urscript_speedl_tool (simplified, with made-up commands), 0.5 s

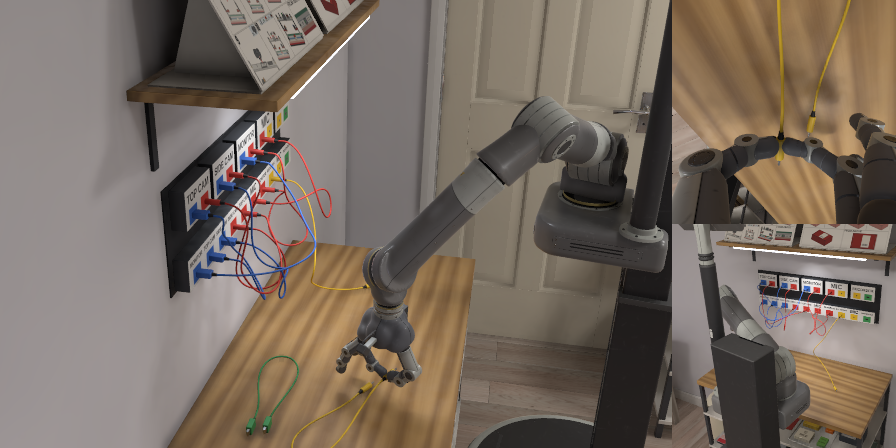R 112 1010 1399, 1 99 13, -79 -7 61, 3, tips 0 -18 157, 30 94 176, 0 8 160, -30 103 173. Base. Camera 1852, 0 42 91, 100 -1 0

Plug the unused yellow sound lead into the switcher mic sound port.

speedl(in_tool([-0.094, 0.044, -0.138, 0.12, 0.22, 0.75]), a=5)
rq_move(254)
set_thumb([0.000, 0.000, 0.000])
set_index([0.000, 0.000, 0.000])
set_middle([0.000, 0.000, 0.000])
set_ring([0.000, 0.000, 0.000])
set_base([0.000, 0.000, 0.000])
